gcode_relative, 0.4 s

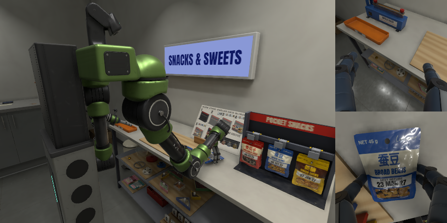R 642 -113 18, -7 1 -100, -32 -95 1, 97, tips 0 -57 146, 12 57 146, -12 57 147. L 340 500 160, 71 41 -57, 50 -87 0, 126, tips 0 75 145, 12 -74 147, -12 -74 147. Base. Camera -209 -641 591, 65 71 -26, 74 -67 -1

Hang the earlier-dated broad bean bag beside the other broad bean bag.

T1 G91 G1 X-6.1 Y-8.3 Z55.9 A-0.6 B-4.1 C1.7 S81.6
